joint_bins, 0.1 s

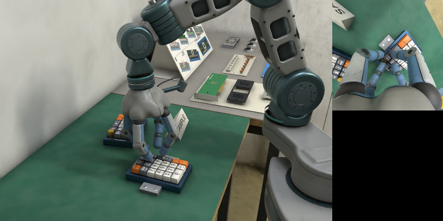R joints 73 -80 17 105 -11 66 -54, 439 -88 53, -14 6 -99, 35 94 1, 34, tips 0 -26 158, 26 0 157, 0 26 157, -18 0 153. Torso joints 527. Base. Camera 405 638 530, 0 -89 -46, -100 -1 1

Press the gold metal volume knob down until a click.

127 129 126 127 126 132 129 93 128 118 128 138 128 128 128 138 128 115 128 127 128 128 128 128
